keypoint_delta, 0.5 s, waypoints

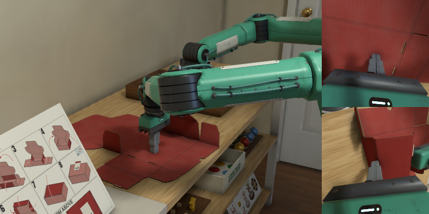R 85 573 1486, -20 94 -29, -52 -35 -78, 0. L -9 649 1359, 0 100 0, -56 0 -83, 0. Base. Camera 664, 1 35 94, 100 -2 0

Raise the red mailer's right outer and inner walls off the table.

R544480396536510553534520552 L499509499498500496504500505 B500500500
